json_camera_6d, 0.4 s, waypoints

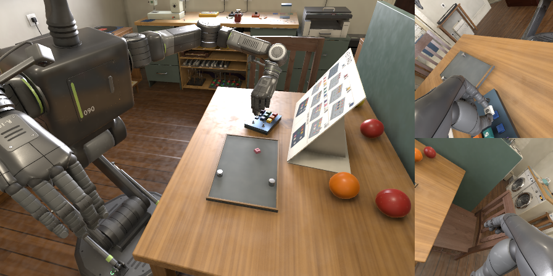R -198 87 349, 4 80 60, 87 27 -42, 96, tips 15 -12 123, 21 106 124, 4 106 125, -13 107 122, -28 104 102. L 200 -108 971, 4 81 59, 59 -49 64, 4, tips 15 -33 124, 16 -59 125, 7 -44 71, -10 -41 63, -22 -40 57. Camera 560, -4 -80 -60
{"right": {"position": [-0.198, 0.087, 0.349], "rotation": [0.497, -0.533, 0.684, 0.867, 0.273, -0.418], "gripper": 0.096, "thumb": [0.015, -0.012, 0.123], "index": [0.021, 0.106, 0.124], "middle": [0.004, 0.106, 0.125], "ring": [-0.013, 0.107, 0.122], "little": [-0.028, 0.104, 0.102]}, "left": {"position": [0.200, -0.108, 0.971], "rotation": [-0.808, -0.321, 0.494, 0.587, -0.493, 0.642], "gripper": 0.004, "thumb": [0.015, -0.033, 0.124], "index": [0.016, -0.059, 0.125], "middle": [0.007, -0.044, 0.071], "ring": [-0.010, -0.041, 0.063], "little": [-0.022, -0.040, 0.057]}}

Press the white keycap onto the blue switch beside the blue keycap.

{"right": {"position": [-0.198, 0.087, 0.349], "rotation": [0.497, -0.533, 0.684, 0.867, 0.273, -0.417], "gripper": 0.096, "thumb": [0.015, -0.012, 0.123], "index": [0.021, 0.106, 0.124], "middle": [0.004, 0.106, 0.125], "ring": [-0.013, 0.107, 0.122], "little": [-0.028, 0.104, 0.102]}, "left": {"position": [0.203, -0.105, 0.978], "rotation": [-0.803, -0.331, 0.496, 0.595, -0.497, 0.632], "gripper": 0.000, "thumb": [0.015, -0.035, 0.124], "index": [0.016, -0.057, 0.125], "middle": [0.007, -0.044, 0.071], "ring": [-0.010, -0.040, 0.063], "little": [-0.021, -0.039, 0.058]}}
